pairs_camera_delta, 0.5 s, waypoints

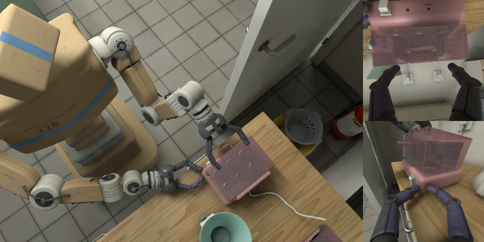R 64 188 1015, 97 -8 21, 15 94 -30, 15, tips 0 -16 146, 0 15 146. L 162 105 919, 58 78 24, 77 -62 15, 105, tips 0 61 146, 0 -60 147. Camera 1193, 0 -31 -95

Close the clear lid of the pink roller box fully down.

R: position x=-1 y=+0 z=+0 grip=-1 thumb thumb_x=+0 thumb_y=-1 thumb_z=+0 index index_x=+0 index_y=-1 index_z=+0 | L: position x=+0 y=+2 z=+10 rotation rx=+0.7 ry=-0.5 rz=+0.1 grip=+1 thumb thumb_x=+0 thumb_y=+0 thumb_z=+0 index index_x=+0 index_y=-1 index_z=-1
